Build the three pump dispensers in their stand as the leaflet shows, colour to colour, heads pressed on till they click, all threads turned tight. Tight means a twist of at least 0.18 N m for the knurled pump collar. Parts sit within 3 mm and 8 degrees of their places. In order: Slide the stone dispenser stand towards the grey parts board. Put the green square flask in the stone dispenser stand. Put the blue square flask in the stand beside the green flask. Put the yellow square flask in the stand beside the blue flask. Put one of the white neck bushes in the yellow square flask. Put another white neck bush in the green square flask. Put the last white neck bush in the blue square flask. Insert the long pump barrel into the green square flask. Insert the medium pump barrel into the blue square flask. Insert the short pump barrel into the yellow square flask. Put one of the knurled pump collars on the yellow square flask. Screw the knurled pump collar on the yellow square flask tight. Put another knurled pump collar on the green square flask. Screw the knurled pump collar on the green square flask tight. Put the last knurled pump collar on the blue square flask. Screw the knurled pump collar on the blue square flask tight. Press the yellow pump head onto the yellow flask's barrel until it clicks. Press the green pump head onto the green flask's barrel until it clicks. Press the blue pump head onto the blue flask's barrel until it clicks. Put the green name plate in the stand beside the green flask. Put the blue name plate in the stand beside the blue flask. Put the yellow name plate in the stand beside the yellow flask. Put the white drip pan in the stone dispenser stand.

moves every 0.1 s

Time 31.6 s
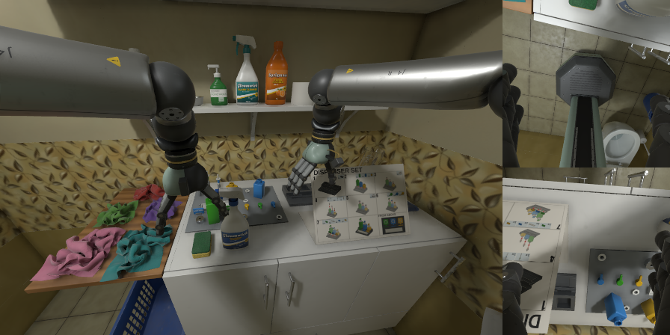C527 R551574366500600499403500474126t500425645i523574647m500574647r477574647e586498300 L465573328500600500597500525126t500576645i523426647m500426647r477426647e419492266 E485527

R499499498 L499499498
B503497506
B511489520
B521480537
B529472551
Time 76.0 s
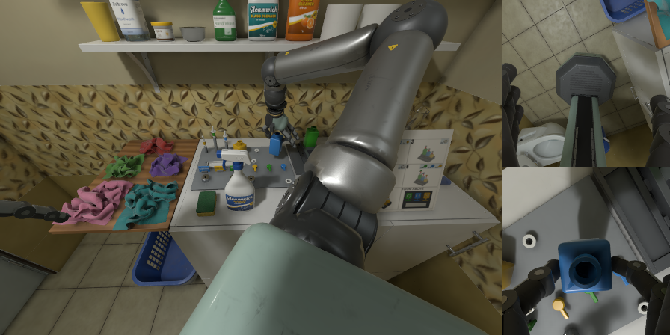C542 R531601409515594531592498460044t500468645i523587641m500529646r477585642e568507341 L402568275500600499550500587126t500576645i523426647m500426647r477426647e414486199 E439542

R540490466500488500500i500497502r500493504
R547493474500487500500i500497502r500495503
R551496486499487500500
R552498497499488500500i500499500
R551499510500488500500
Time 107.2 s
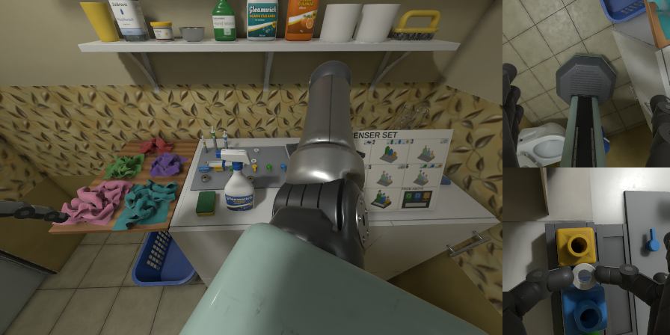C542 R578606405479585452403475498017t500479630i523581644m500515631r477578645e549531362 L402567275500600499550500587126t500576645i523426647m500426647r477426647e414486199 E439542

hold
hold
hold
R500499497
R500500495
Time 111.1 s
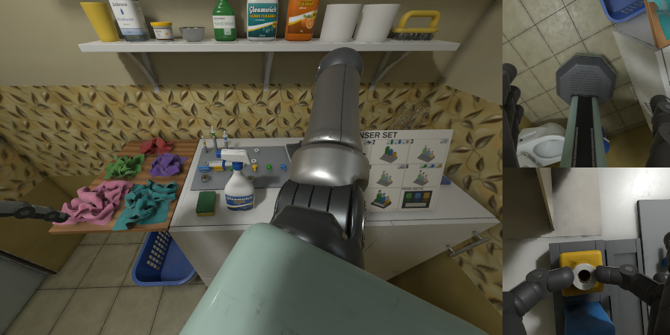C542 R579612397486587452401483497018t500480629i523581644m500515631r477578645e551524359 L402567275500600499550500587126t500576645i523426647m500426647r477426647e414486199 E439542

hold
hold
hold
Rt500504498m500494498
Rt500501499m500498499
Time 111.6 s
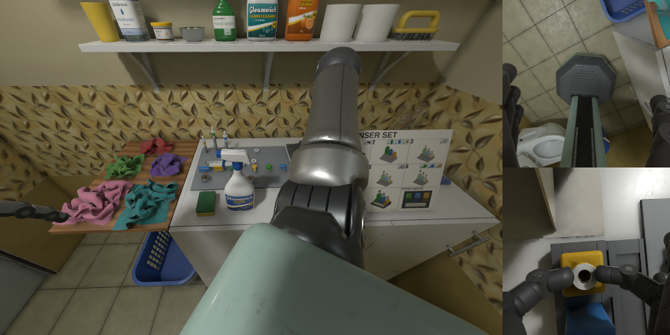C542 R579612397489587452401486497018t500480629i523581644m500515631r477578645e550524359 L402567275500600499550500587126t500576645i523426647m500426647r477426647e414486199 E439542

Rt500499500m500500499
Rm500501500
Rt500498500
Rm500502500
Rt500496500m500504500
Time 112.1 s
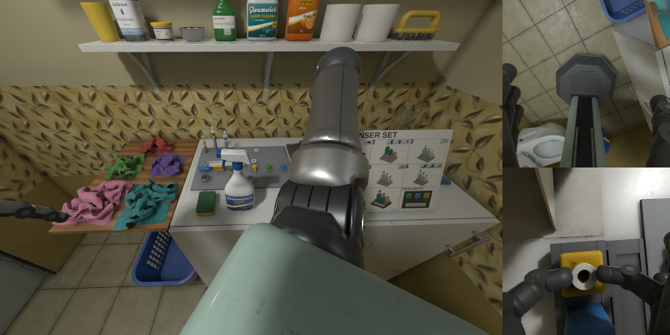C542 R579612397489587452401486497020t500478629i523581644m500516631r477578645e550524359 L402567275500600499550500587126t500576645i523426647m500426647r477426647e414486199 E439542

Rt500493501i500507496m500507500r500508496
Ri500512493r500514492
Ri500513492r500514492
Rt500499500i500511493r500513491
Rt500503500i500507494r500512491
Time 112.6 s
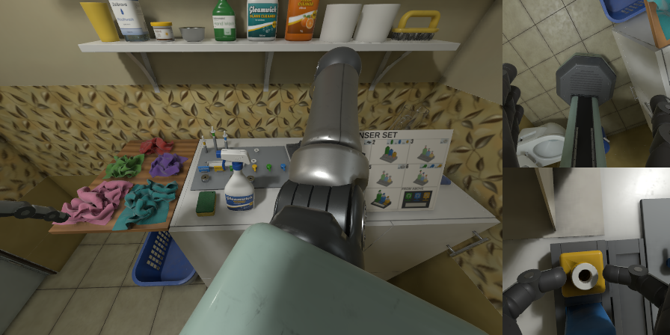C542 R579612397489587452401486497032t500473629i523595636m500523631r477595636e550524359 L402567275500600499550500587126t500576645i523426647m500426647r477426647e414486199 E439542

Ri500505496r500509493
Rt500503500i500505496r500506495
hold
Ri500504496
Ri500504497
R500497498
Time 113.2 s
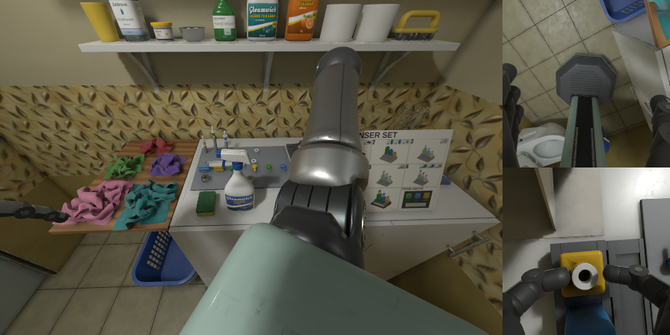C542 R579612397489587452401486497029t500476629i523599632m500523631r477602629e550524359 L402567275500600499550500587126t500576645i523426647m500426647r477426647e414486199 E439542

R499490495500501497500
R498481492499502494500
R498475488497504489500
R497475485495507485500
R492483486496510486500
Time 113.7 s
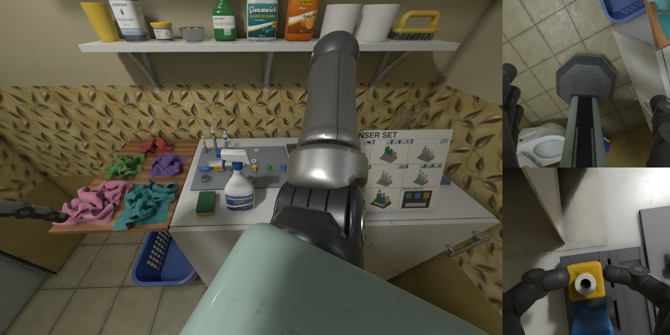C542 R578603393499586449400502504029t500476629i523602629m500523631r477602629e544516358 L402567275500600499550500587126t500576645i523426647m500426647r477426647e414486199 E439542

R487493490499513488500
R481505495501515491500e506494494
R477513498503516494500e516494492
R475516500505517496500e524496491
R474517501506517496500e526499490
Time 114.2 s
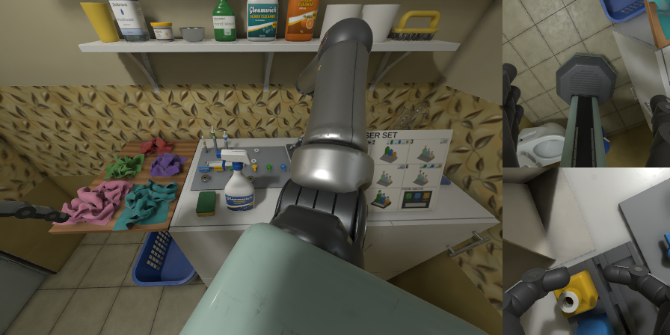C542 R567607391498587452407516533029t500476629i523603629m500523631r477602629e550512354 L402568275500600499550501587126t500576645i523426647m500426647r477426647e414486199 E439542

R473517502506517496500e525503491
R473516503506517497500e525508494
R472514506505518498500
R471511510505519499500e516513499
R470508514504518501500e509511501
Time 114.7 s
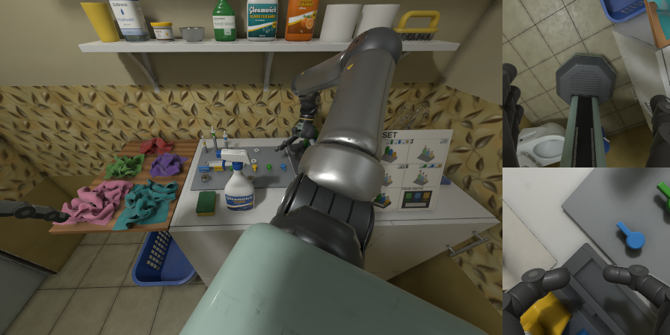C542 R551615395489592462424517563029t500476629i523603629m500523631r477602629e562516351 L402567275500600499550500587126t500576645i523426647m500426647r477426647e414486199 E439542

R469504518504518502500
R470501521504518503500
R469499524504518505500
R469499525503517505500
R468499525503518505500
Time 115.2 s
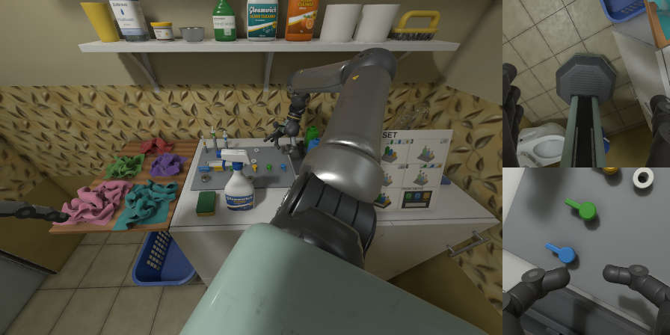C542 R534617408473593474449509586029t500476629i523603629m500523631r477602629e565525353 L402568275500600499550500587126t500576645i523426647m500426647r477426647e414486199 E439542

R469499524504518505500
R468497525504518506500
R468497524503517506500
R469499524503518505500
R469501524504518505500
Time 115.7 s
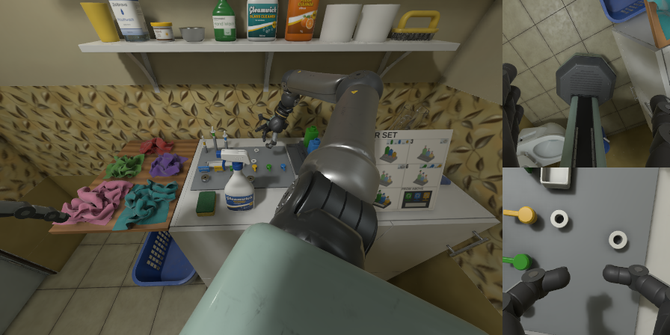C542 R516617422458590491480501598029t500476629i523603629m500523631r477602629e566536356 L402568275500600499550500587126t500576645i523426647m500426647r477426647e414486199 E439542

R470503523504517505500
R480510515503511503500
R491517506502505501500
R497512501501502501500
R499503499
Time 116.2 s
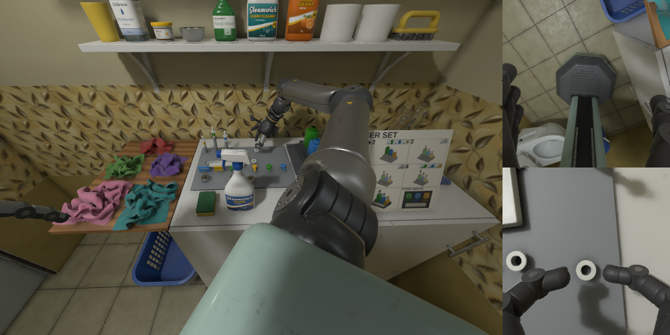C542 R507623430454589502498497600029t500476629i523603629m500523631r477602629e566543358 L402568275500600499550500587126t500576645i523426647m500426647r477426647e414486199 E439542

hold
hold
hold
hold
R502499497
hold
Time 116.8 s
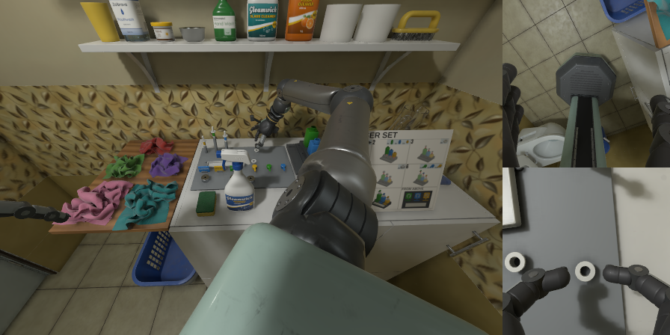C542 R507623430453588502498496600029t500476629i523603629m500523631r477602629e566543357 L402568275500600499550500587126t500576645i523426647m500426647r477426647e414486199 E439542

hold
hold
R501506498
R501513499
R501516499
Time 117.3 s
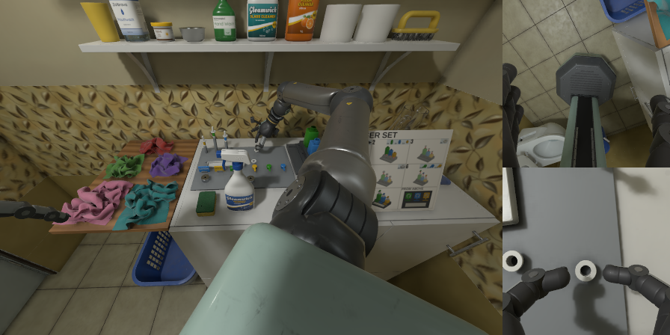C542 R507626430453588502498496600029t500476629i523603629m500523631r477602629e566544358 L402568275500600499550500587126t500576645i523426647m500426647r477426647e414486199 E439542

R501515499
R501513498
R501512497
R500506498
hold
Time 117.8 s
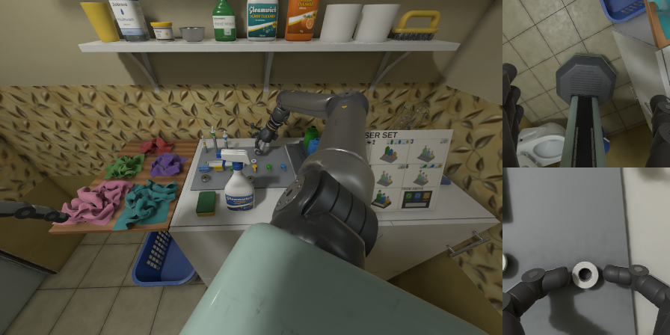C542 R507633430453588502498496600029t500476629i523603629m500523631r477602629e565547358 L402568275500600499550500587126t500576645i523426647m500426647r477426647e414486199 E439542

hold
hold
Rt500503500m500496500
Rt500505500m500495500
Rm500495500
Rt500504500m500495500
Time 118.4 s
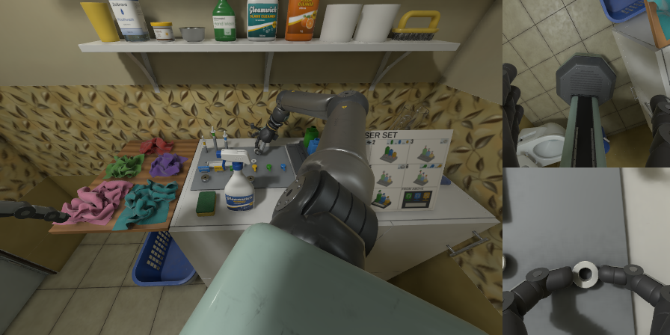C542 R507633430453588502498496600021t500480630i523603629m500518631r477602629e565547358 L402568275500600499550500587126t500576645i523426647m500426647r477426647e414486199 E439542

Rm500495500
Rt500503499m500495499
Rt500499499m500498499
Rt500501498i500497502m500495497r500497502
Rt500503497i500494505m500492496r500494505
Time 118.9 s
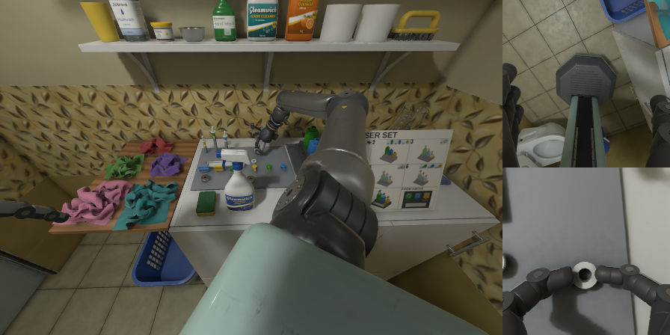C542 R507633430453588502498496600018t500480629i523601631m500515631r477601631e565547358 L402568275500600499550500587126t500576645i523426647m500426647r477426647e414486199 E439542

Ri500494505m500493496r500494505
R501493497t500506497i500494505m500492496r500494505
R501482497i500494505r500494505
R505471495501501500500i500493505r500493505
R512465488501503500500i500493504r500493504
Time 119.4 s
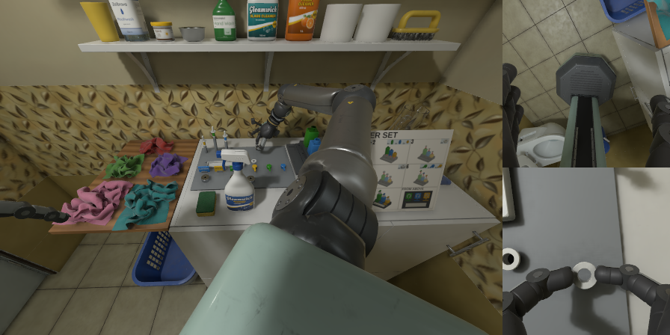C542 R509625429454588504499495600018t500480629i523591638m500515631r477591638e567543357 L402568275500600499550501587126t500576645i523426647m500426647r477426647e414486198 E439542

R519460482502505500500i500493504r500493504
R524459478502506500500i500493504r500493504
R526459477502507500500i500493504r500493504
R526459478503507500500i500493504r500493504
R529462479503507500500
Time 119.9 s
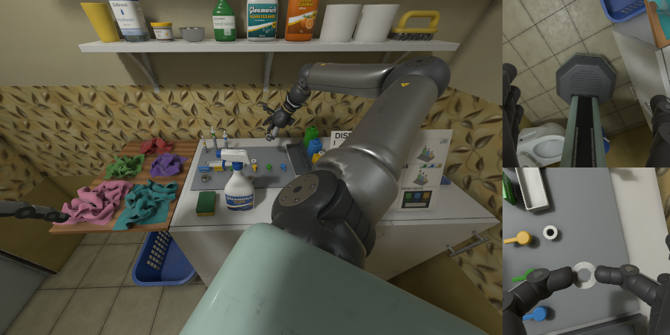C542 R521603419455588514512490599018t500480629i523581644m500515631r477581644e583525340 L402568275500600499550500587126t500576645i523426647m500426647r477426647e414486199 E439542

R533465481503508500500
R539471485503508500500
R546480489502508500500
R549488494502508500500
R551495499503507499500
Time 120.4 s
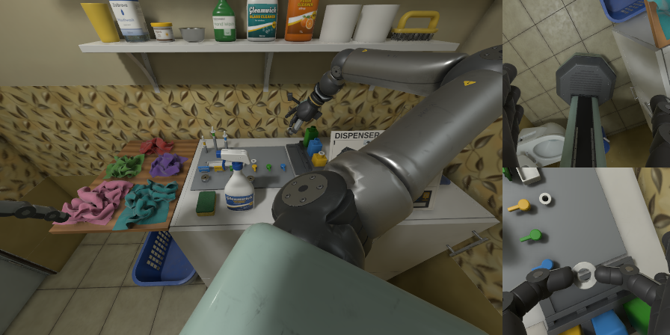C542 R545591413458587526527485595018t500480629i523579645m500515631r477579645e594519321 L402568275500600499550500587126t500576645i523426647m500426647r477426647e414486199 E439542

R550499505503507499500
R550499510503508499500
R548499515503507499500e500499499
R547499520503507498500e496499506
R544499524503508498500e495502512
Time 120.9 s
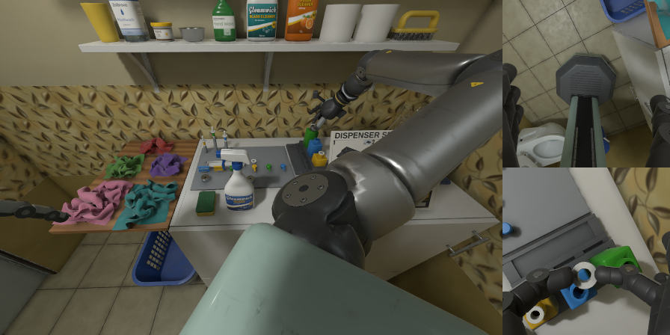C542 R572591422465586536539479589018t500480629i523579645m500515631r477579645e596518318 L402567275500600499550500587126t500576645i523426647m500426647r477426647e414486199 E439542

R543499526503508499500e494505516
R531503523503506499500
R513508518502504499500
R500507511
R498503503
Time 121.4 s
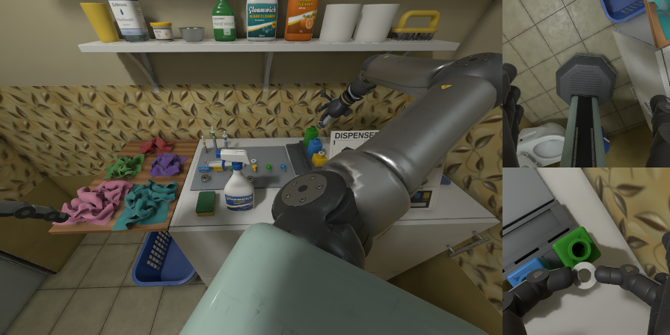C542 R582594432468586541546476586018t500480629i523579645m500515631r477579645e593522325 L402568275500600499550500587126t500576645i523426647m500426647r477426647e414486199 E439542

hold
hold
hold
R499500500
R497501501
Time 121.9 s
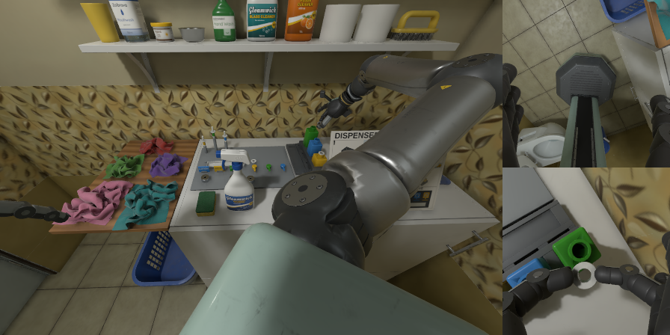C542 R582595433469585541546476585018t500480629i523579645m500515631r477579645e593522325 L402568275500600499550500587126t500576645i523426647m500426647r477426647e414486199 E439542

R496501501
R496501501
R496501501
R496501501
R496501501
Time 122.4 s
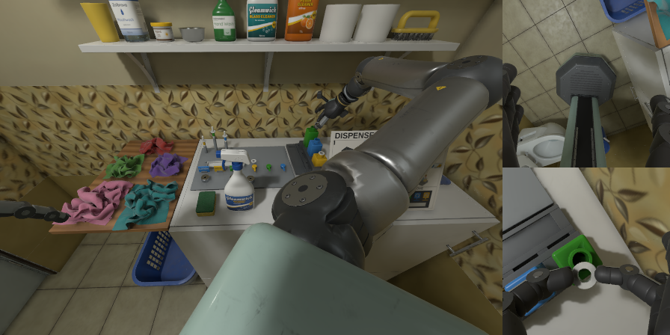C542 R579596434469586541546476585018t500480629i523579645m500515631r477579645e593523327 L402568275500600499550500587126t500576645i523426647m500426647r477426647e414486199 E439542

R496501501
R496501501
R496501501
R496501501
R496501501
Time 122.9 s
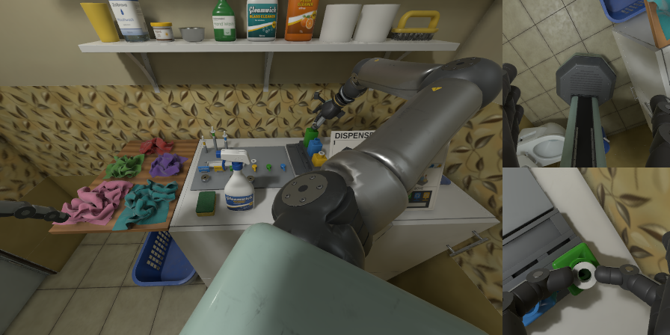C542 R577597435469586541546476585018t500480629i523579645m500515631r477579645e592524328 L402568275500600499550500587126t500576645i523426647m500426647r477426647e414486199 E439542

hold
R500500499
R501501499
R501501499
R500501499
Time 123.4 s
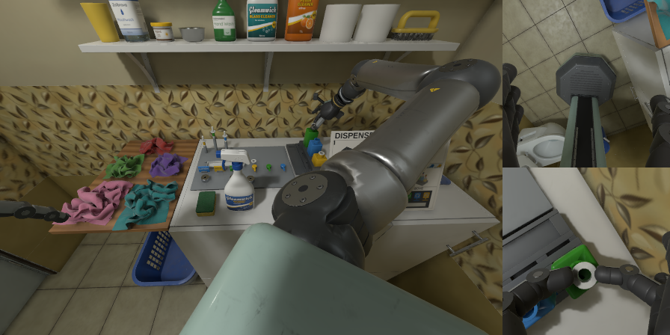C542 R577598436469585541546476585018t500480629i523579645m500515631r477579645e592525329 L402568275500600499550500587126t500576645i523426647m500426647r477426647e414486199 E439542

R500501499
R500501499
R500501499
R500499499
hold
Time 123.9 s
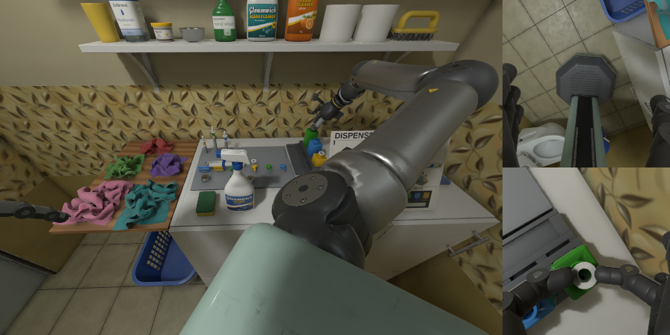C542 R577599436469585541546476585018t500480629i523579645m500515631r477579645e592525329 L402568275500600499550500587126t500576645i523426647m500426647r477426647e414486199 E439542

hold
R500499498
hold
R501499498
hold
R500499498
R500499497
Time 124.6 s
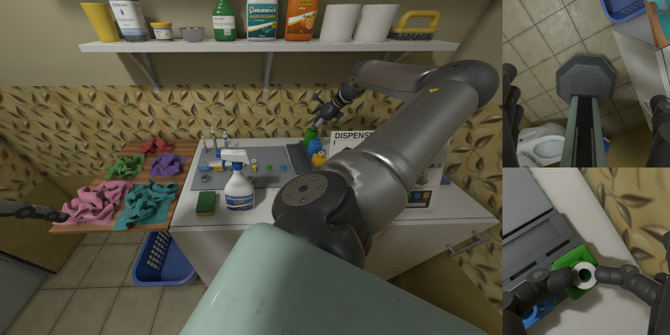C542 R577599436469586541546476585018t500480629i523579645m500515631r477579645e592525329 L402568275500600499550500587126t500576645i523426647m500426647r477426647e414486199 E439542

R499499496
R499499496
hold
R501500498498500501500
R501502499497500502500
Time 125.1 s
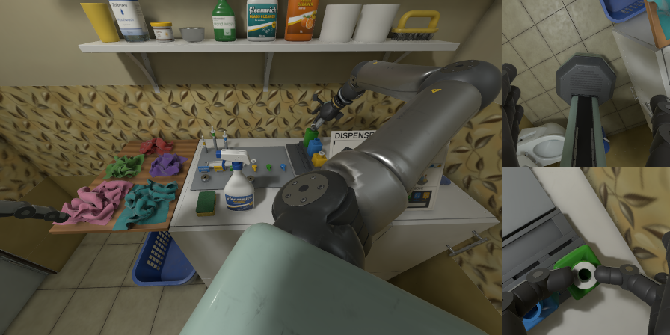C542 R576599435468586541546476585018t500480629i523579645m500515631r477579645e592525329 L402568275500600499550500587126t500576645i523426647m500426647r477426647e414486199 E439542

R500502500496500502500
R500502500496500502500
R501502500495500502500
R501501499496500502500
hold
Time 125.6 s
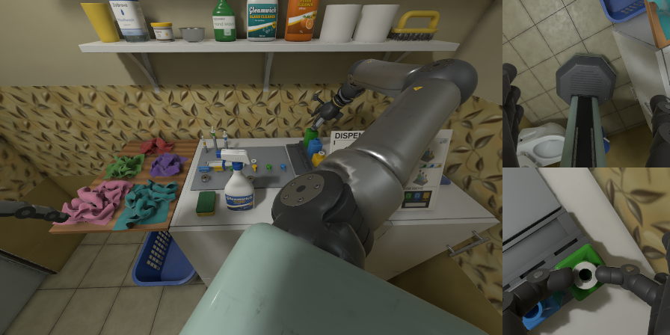C542 R577600435465587533547486587018t500480629i523579645m500516631r477579645e588525334 L402568275500600499550500587126t500576645i523426647m500426647r477426647e414486199 E439542

hold
Rt500504498
Rt500502499m500496498
Rt500499500m500500501
Rm500501500
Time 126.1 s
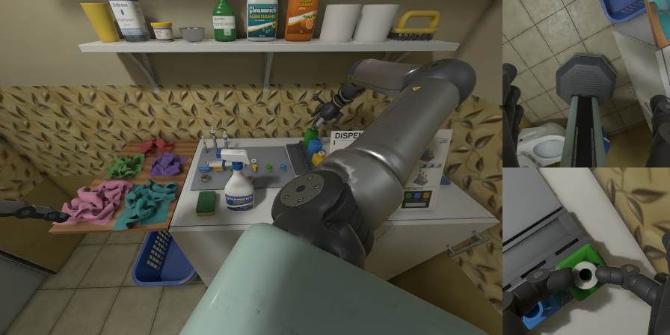C542 R576600435464587533547486587018t500480628i523579645m500516632r477579645e588525334 L402568275500600499550500587126t500576645i523426647m500426647r477426647e414486199 E439542

hold
Rt500498501m500502500
Rt500497501m500502500
Rt500493502i500503499m500506500r500503499
Rt500492502i500513493r500513493
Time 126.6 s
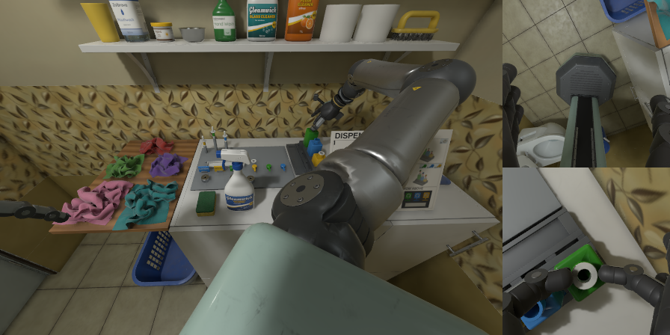C542 R577600435465587533547486587024t500478628i523582644m500520631r477581644e588525334 L402568275500600499550500587126t500576645i523426647m500426647r477426647e414486199 E439542

Rt500492502i500513492r500513492
Rt500493502i500510493r500510493
Rt500494502i500510492r500510492
Ri500512490m500500499r500512490
hold
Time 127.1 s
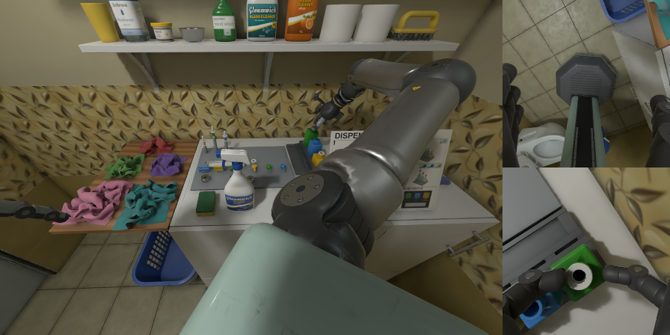C542 R577600435465587533547486587031t500474628i523596635m500522631r477596635e588525334 L402568275500600499550500587126t500576645i523426647m500426647r477426647e414486199 E439542

Ri500507494r500507494
Rt500496503i500506495r500506495
Rt500497503
Rt500496503m500501500
R497496496500499500500
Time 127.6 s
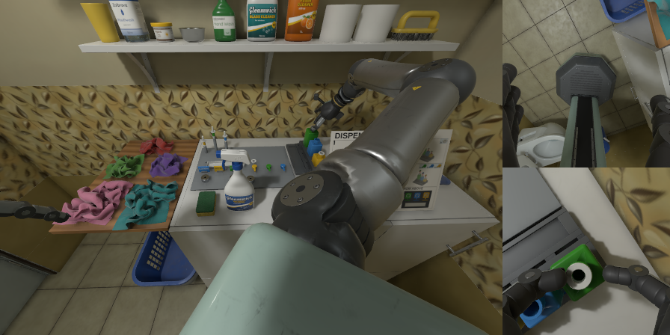C542 R577600435464587533547486587032t500473629i523602630m500523630r477602630e588525334 L402568275500600499550500587126t500576645i523426647m500426647r477426647e414486199 E439542

R493487492500498499500t500496503
R484482482500495499500t500498501
R474481470499491498500t500503499
R468482463498489498500t500504498
R466484462498488498500
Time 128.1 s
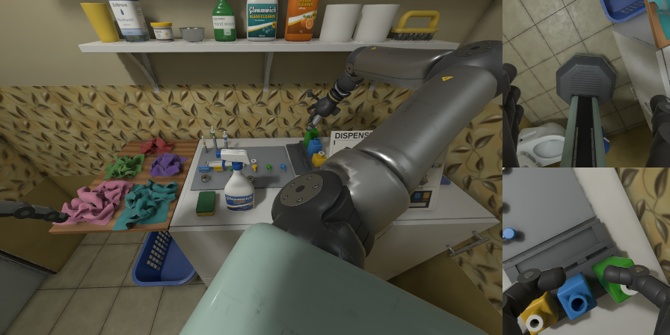C542 R564591422463589526534487593033t500473629i523602629m500523630r477602629e591518326 L402568275500600499550500587126t500576645i523426647m500426647r477426647e414486199 E439542

R465487464498487498500e500484486
R462488467497485499500e496484492
R460490470497483499500t500501500e493487499
R459493474497482500500e491490504
R460496478497482500500
